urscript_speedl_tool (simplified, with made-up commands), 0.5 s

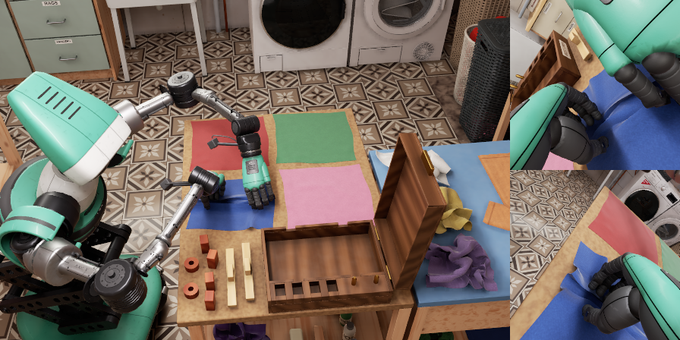R -184 1156 1063, 1 100 1, -4 -1 100, 21, tips 15 30 124, 21 67 125, 4 66 125, -12 61 121, -28 63 109. L -41 1155 1063, 18 98 0, -4 1 100, 25, tips 15 -28 124, 21 -68 125, 4 -67 125, -12 -61 121, -27 -64 109. Base. Camera 1171, -3 70 72, 100 4 0

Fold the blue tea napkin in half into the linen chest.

right: speedl(in_tool([0.000, 0.000, 0.000, 0.00, 0.00, 0.00]), a=5)
right: rq_move(13)
right: set_thumb([0.000, -0.076, -0.004])
right: set_index([-0.001, 0.057, 0.000])
right: set_middle([0.000, 0.071, -0.001])
right: set_ring([-0.002, 0.071, 0.000])
right: set_little([-0.001, 0.066, -0.006])
left: speedl(in_tool([0.001, 0.001, 0.000, -0.01, -0.01, 0.00]), a=5)
left: rq_move(59)
left: set_thumb([0.000, 0.048, 0.001])
left: set_index([-0.001, -0.060, -0.001])
left: set_middle([0.000, -0.045, 0.000])
left: set_ring([0.000, -0.057, 0.001])
left: set_little([0.000, -0.059, -0.002])
set_base([0.000, 0.000, 0.000])
